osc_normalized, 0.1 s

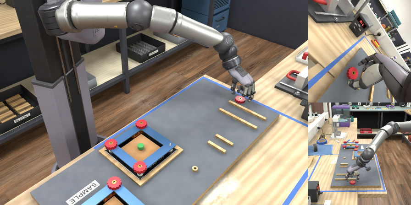R 689 -33 42, 0 0 -100, 91 -41 0, 33, tips 13 8 104, 12 71 105, 5 37 62, -9 34 55. Camera 690 -921 660, -28 74 -61, 94 35 0

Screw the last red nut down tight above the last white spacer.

[0.000, 0.006, -0.023, 0.000, 0.000, 0.000, 0.32, 0.001, 0.011, 0.000, 0.000, -0.023, 0.000, 0.000, 0.000, 0.000, 0.000, 0.000, 0.000]
